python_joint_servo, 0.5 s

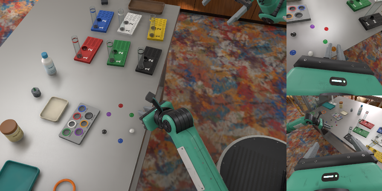R joints 45 33 -21 130 -109 83 2, 525 -100 1136, 45 73 -52, 87 -49 6, 110. L joints 26 41 -31 111 -141 60 15, 654 224 880, 69 -33 -65, -43 -90 1, 17. Torso joints 624. Camera 442 692 1692, 24 -53 -81, -91 -42 0
right.servo_j([0.792, 0.581, -0.371, 2.267, -1.906, 1.446, 0.037])
right.gripper.move(0.110)
left.servo_j([0.457, 0.714, -0.542, 1.933, -2.465, 1.039, 0.261])
left.gripper.move(0.017)
torso.move(0.624)

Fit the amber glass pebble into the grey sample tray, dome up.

left.servo_j([0.618, 0.690, -0.514, 1.695, -2.378, 1.026, 0.171])
left.gripper.move(0.011)
